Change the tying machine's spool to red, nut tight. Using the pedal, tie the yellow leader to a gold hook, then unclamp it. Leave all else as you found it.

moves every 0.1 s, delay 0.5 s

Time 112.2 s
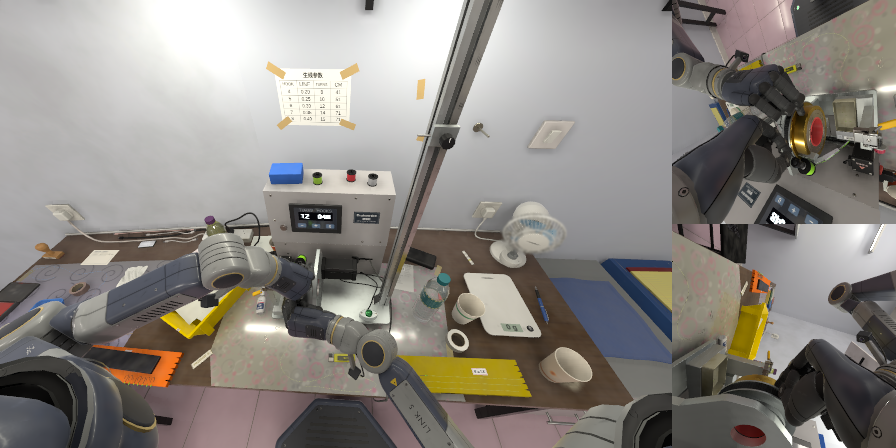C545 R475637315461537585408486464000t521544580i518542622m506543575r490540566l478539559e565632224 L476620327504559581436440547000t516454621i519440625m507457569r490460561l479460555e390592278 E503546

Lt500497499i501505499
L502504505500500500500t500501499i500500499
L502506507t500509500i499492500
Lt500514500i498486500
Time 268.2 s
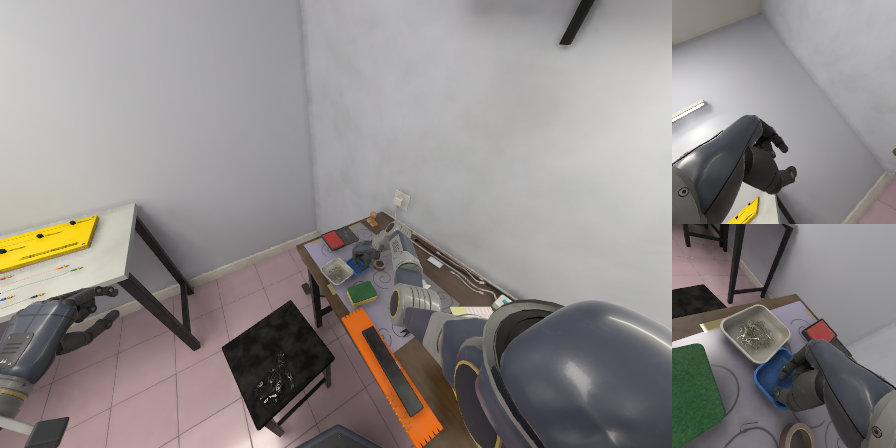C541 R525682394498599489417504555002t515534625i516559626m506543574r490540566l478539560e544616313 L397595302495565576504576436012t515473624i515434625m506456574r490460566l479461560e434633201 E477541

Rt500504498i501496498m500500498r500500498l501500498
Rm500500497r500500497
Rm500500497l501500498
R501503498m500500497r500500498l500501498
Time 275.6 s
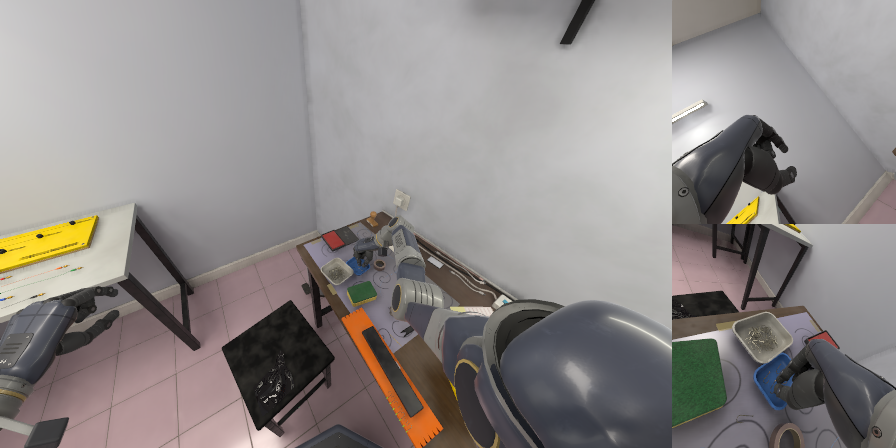C541 R526677392498599490409502540000t514537624i517554626m506543574r490540566l479539560e545613315 L397595302495565576504576436012t515473624i515434625m506456574r490460566l479461560e434633201 E477541

hold
hold
hold
R500500498
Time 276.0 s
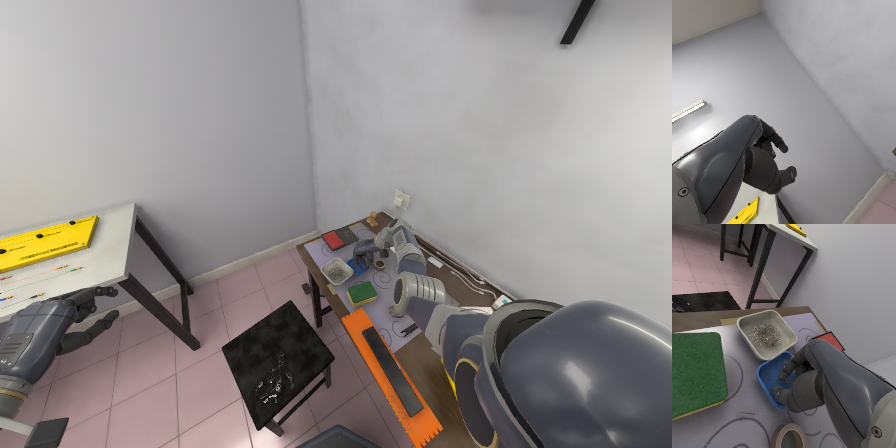C541 R526680392497599489408502538002t514534624i516559625m506543574r490540566l479539560e546611317 L397595302495565576504576436012t515473624i515434625m506456574r490460566l479461560e434633201 E477541

R500502498
R500502499
R501501499
R501502499i500500501
Ri500501500m500500499r500500499
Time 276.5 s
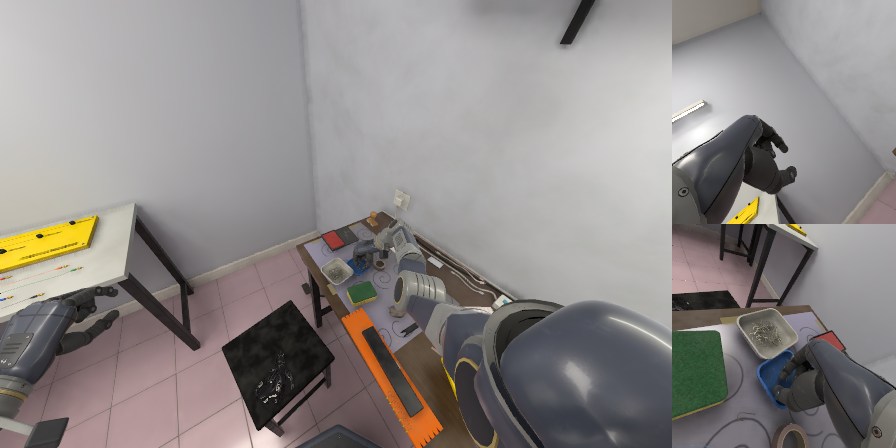C541 R526681392497599489408502538001t515535624i516559625m506543574r490540566l479539560e546611318 L397595302495565576504576436012t515473624i515434625m506456574r490460566l479461560e434633201 E477541

R500503498l500500499
R501504498t500501500i500501500m500500499
Rm500500499r500500499l500500499
hold
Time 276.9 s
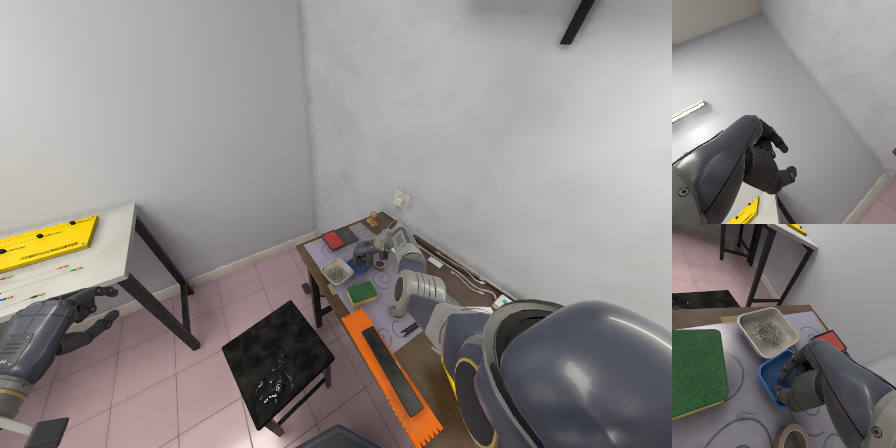C541 R526682393497599490408501538001t515535624i516558625m506543574r490540566l479539560e546610318 L397595302495565576504576436012t515473624i515434625m506456574r490460566l479461560e434633201 E477541

Ri499500500m500500499
hold
hold
hold
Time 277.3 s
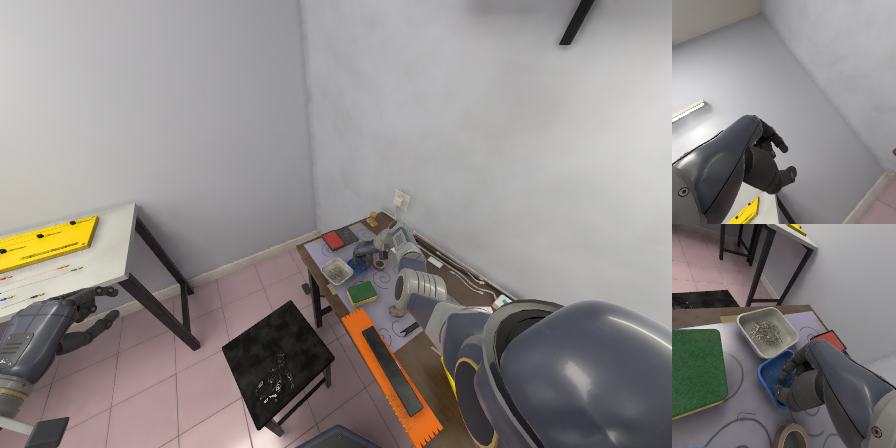C541 R526682393497599490408501538000t516536624i516558625m506543574r490540565l479539559e547610319 L397595302495564576504576436012t515473624i515434625m506456574r490460566l479461560e434633201 E477541

hold
hold
hold
hold
hold
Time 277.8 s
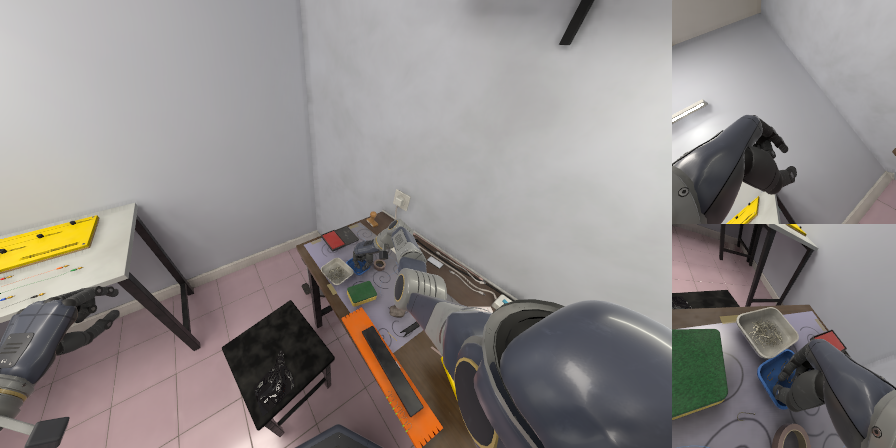C541 R526682393497599490408501538000t516536624i516558625m506544573r490540565l479539559e547610319 L397595302495564576504576436012t515473624i515434625m506456574r490460566l479461560e434633201 E477541

hold
Rt500502500
R500504498t500503499i500499500m500500499r500500499l500501499
R500504498499500499500m500500498r500500498l500501498
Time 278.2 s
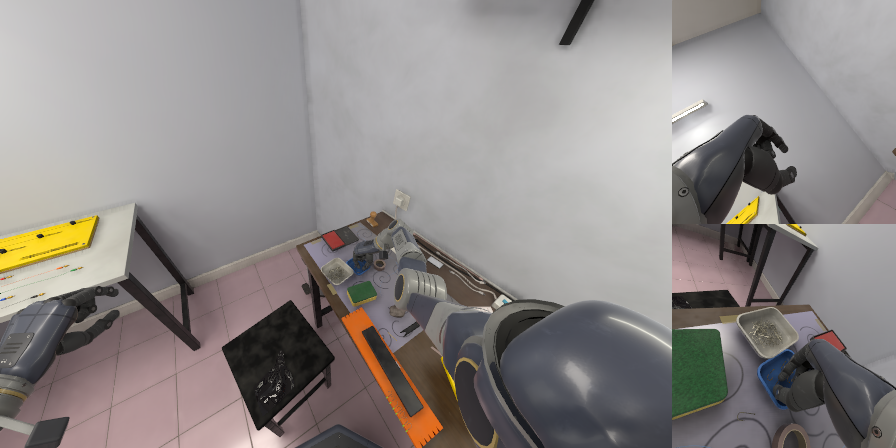C541 R526682393497599490408501538000t516536624i516558625m506544573r490540565l479539559e547610319 L397595302495565576504576436012t515473624i515434625m506456574r490460566l479461560e434633201 E477541

Rm500500498
R500504497500500499500m500500498r500501498l501500498
R501504497
hold
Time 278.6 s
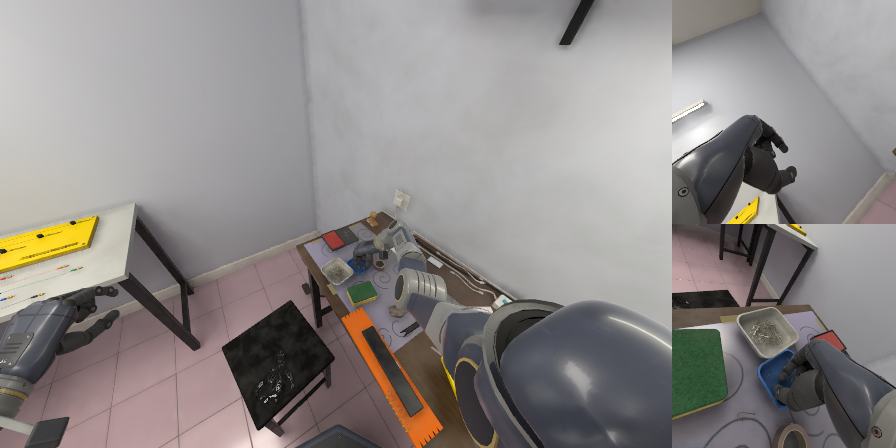C541 R526682393497599490408501538000t516536624i516558625m506544573r490540565l479539559e547610319 L397595302495565576504576436012t515473624i515434625m506456574r490460566l479461560e434633201 E477541

hold
hold
R501505497
hold
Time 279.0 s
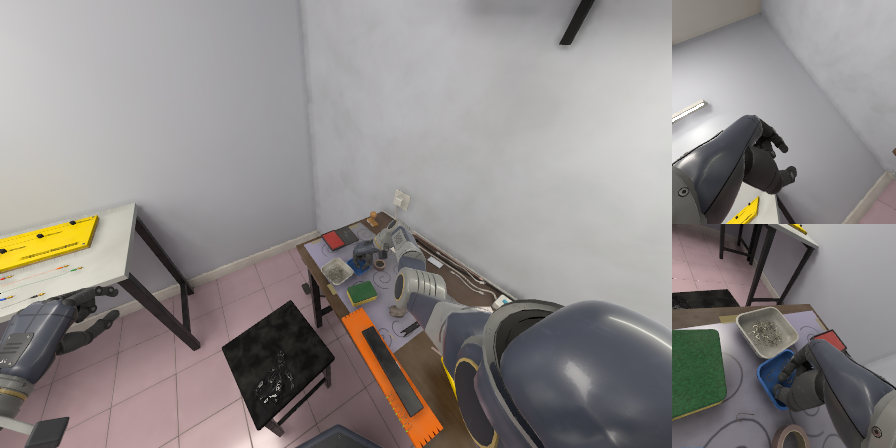C541 R526682393498599490408502539000t516536624i516556624m506544570r490541563l478540557e546610319 L397595302495565576504576436012t515473624i515434625m506456574r490460566l479461560e434633201 E477541

hold
hold
Rt500504499i500498500m500500499r500500499
R501504497t500505499m500500498l500500499
